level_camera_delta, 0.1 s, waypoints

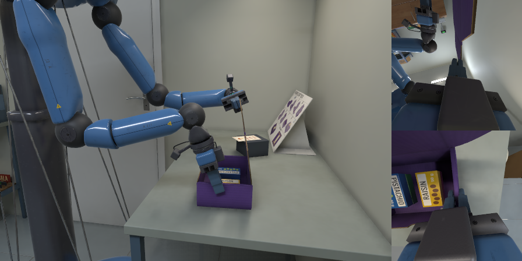R 66 347 718, 35 94 -2, -6 0 -100, 13. L 146 135 938, -5 0 -100, 92 -38 -4, 1. Base. Camera 412, 0 24 97, 100 0 0

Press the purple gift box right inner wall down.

R500501501500499501496 L488508499499501468504 B500500500
